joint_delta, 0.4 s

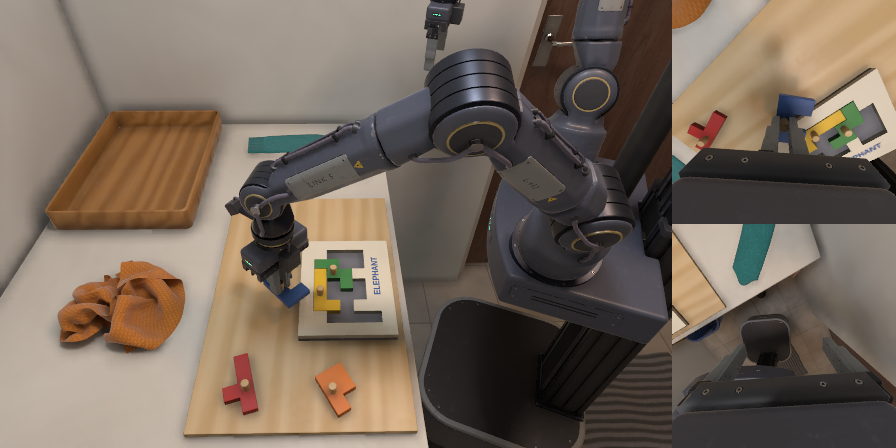R joints -4 8 11 100 -21 78 21, 396 -204 295, 0 0 -100, 0 -100 0, 110. L joints 21 39 2 81 -25 55 -26, 516 391 88, 0 0 -100, -35 -94 0, 12. Torso joints 518. Base. Camera 236 825 735, 26 -67 -70, -93 -37 0

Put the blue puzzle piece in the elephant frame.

R500500500500500499500500 L405397400721531388885488 B500500500
